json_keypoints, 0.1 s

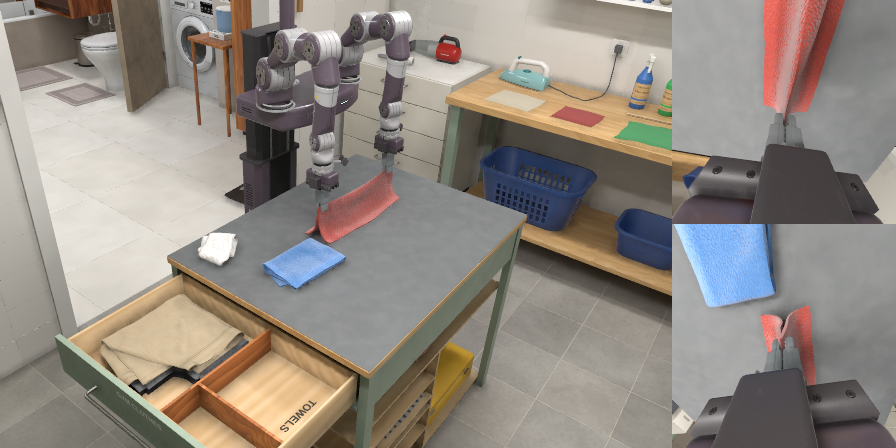R 342 -279 955, 6 -2 -100, -100 0 -6, 6. L 347 88 955, 6 -2 -100, -100 1 -6, 5. Base. Camera 1362 -1584 1911, -51 69 -52, 79 61 4
{"right": {"points": [335.6, -277.1, 1074.4, 354.9, -278.9, 955.3, 329.5, -279.0, 953.9]}, "left": {"points": [339.8, 90.4, 1074.7, 334.4, 88.3, 954.2, 359.7, 87.9, 955.7]}, "base": [0.0, 0.0, 0.000]}

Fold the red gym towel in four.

{"right": {"points": [346.6, -276.1, 1106.2, 371.5, -279.0, 988.1, 344.9, -279.1, 985.5]}, "left": {"points": [350.8, 91.2, 1106.7, 349.9, 88.0, 986.0, 376.4, 87.6, 988.8]}}
